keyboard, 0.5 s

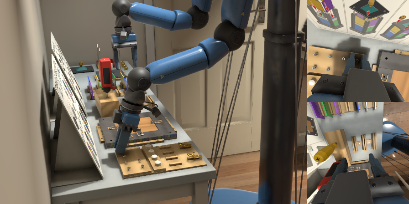R -130 400 1642, 1 100 0, 96 -1 26, 64. L -131 552 1185, -33 94 -8, -23 0 97, 20. Base. Camera 585, -2 33 95, 100 5 0

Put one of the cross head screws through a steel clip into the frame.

L> f1 x20
